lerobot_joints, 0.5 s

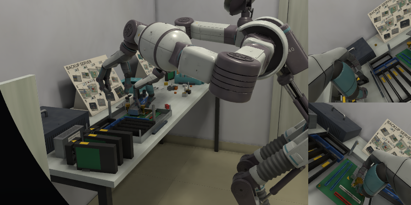R joints 131 17 -107 119 48 -78 102, 629 146 852, 5 1 -100, 98 17 6, 7, tips 16 38 152, 27 75 155, 9 55 78. L joints 143 93 -95 127 77 -71 35, 591 459 1016, 0 0 -100, -100 1 0, 63, tips 22 -17 153, 30 -99 154, 6 -100 154. Torso joints 338. Base. Camera -33 1528 1325, 38 -88 -29, -92 -39 -4
{"right_j1.pos": 131.2, "right_j2.pos": 17.1, "right_j3.pos": -107.4, "right_j4.pos": 119.2, "right_j5.pos": 48.0, "right_j6.pos": -78.1, "right_j7.pos": 102.2, "right_grip.pos": 6, "right_thumb_x.pos": 16.1, "right_thumb_y.pos": 37.9, "right_thumb_z.pos": 152.2, "right_index_x.pos": 27.1, "right_index_y.pos": 74.7, "right_index_z.pos": 154.9, "right_middle_x.pos": 9.0, "right_middle_y.pos": 55.5, "right_middle_z.pos": 78.3, "left_j1.pos": 142.6, "left_j2.pos": 93.5, "left_j3.pos": -95.2, "left_j4.pos": 126.5, "left_j5.pos": 76.7, "left_j6.pos": -70.8, "left_j7.pos": 34.8, "left_grip.pos": 53, "left_thumb_x.pos": 21.5, "left_thumb_y.pos": -16.5, "left_thumb_z.pos": 153.1, "left_index_x.pos": 30.2, "left_index_y.pos": -99.3, "left_index_z.pos": 154.4, "left_middle_x.pos": 5.7, "left_middle_y.pos": -99.6, "left_middle_z.pos": 154.1, "t1.pos": 338.2, "forward.pos": 0.0, "left.pos": 0.0, "turn_left.pos": 0.0}

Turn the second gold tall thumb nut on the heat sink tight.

{"right_j1.pos": 130.9, "right_j2.pos": 15.4, "right_j3.pos": -106.9, "right_j4.pos": 118.5, "right_j5.pos": 49.6, "right_j6.pos": -82.9, "right_j7.pos": 107.2, "right_grip.pos": 0, "right_thumb_x.pos": 30.9, "right_thumb_y.pos": 62.1, "right_thumb_z.pos": 144.1, "right_index_x.pos": 28.4, "right_index_y.pos": 51.1, "right_index_z.pos": 145.6, "right_middle_x.pos": 9.0, "right_middle_y.pos": 55.5, "right_middle_z.pos": 78.0, "left_j1.pos": 142.6, "left_j2.pos": 93.5, "left_j3.pos": -95.2, "left_j4.pos": 126.6, "left_j5.pos": 76.7, "left_j6.pos": -70.7, "left_j7.pos": 34.8, "left_grip.pos": 53, "left_thumb_x.pos": 21.4, "left_thumb_y.pos": -16.6, "left_thumb_z.pos": 153.1, "left_index_x.pos": 30.6, "left_index_y.pos": -98.7, "left_index_z.pos": 154.4, "left_middle_x.pos": 5.7, "left_middle_y.pos": -99.7, "left_middle_z.pos": 154.1, "t1.pos": 338.6, "forward.pos": 0.1, "left.pos": -0.1, "turn_left.pos": 0.0}
